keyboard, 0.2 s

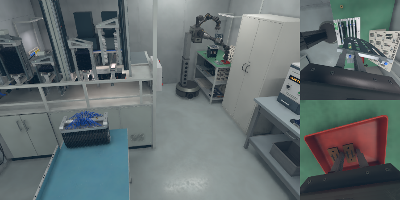R 1529 1236 3573, 0 100 0, 12 0 -99, 38. L 1388 727 3944, 0 100 0, 98 0 -21, 23. Base. Camera 1252, 0 51 86, 100 1 0

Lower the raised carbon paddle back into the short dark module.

R> a1 r4 z5 L> x23
